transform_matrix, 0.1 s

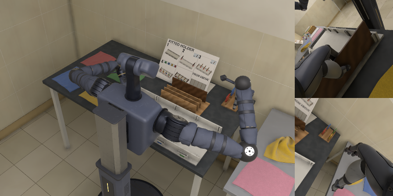R 485 -370 319, 0 0 -100, 100 0 0, 96, tips 15 -12 123, 21 106 124, 4 106 125, -13 107 122, -28 104 102. L 388 331 49, -4 -16 -99, 44 88 -16, 0, tips 23 -44 123, 21 -58 126, 4 -51 125, -12 -46 119, -27 -51 110. Base. Camera -742 -638 1336, 62 43 -66, 59 -81 2
right matrix: -0.001 1.000 0.000 0.485 1.000 0.001 0.000 -0.370 0.000 0.000 -1.000 0.319; gripper: 0.096; thumb: 0.015 -0.012 0.123; index: 0.021 0.106 0.124; middle: 0.004 0.106 0.125; ring: -0.013 0.107 0.122; little: -0.028 0.104 0.102
left matrix: -0.895 0.443 -0.040 0.388 0.444 0.881 -0.162 0.331 -0.036 -0.163 -0.986 0.049; gripper: 0.000; thumb: 0.023 -0.044 0.123; index: 0.021 -0.058 0.126; middle: 0.004 -0.051 0.125; ring: -0.012 -0.046 0.119; little: -0.027 -0.051 0.110
base: 0.000 0.000 0.000

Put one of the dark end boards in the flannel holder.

left matrix: -0.895 0.445 -0.040 0.388 0.445 0.881 -0.162 0.331 -0.037 -0.163 -0.986 0.045; thumb: 0.013 -0.077 0.103; index: 0.019 -0.030 0.112; middle: 0.005 -0.043 0.121; ring: -0.012 -0.046 0.120
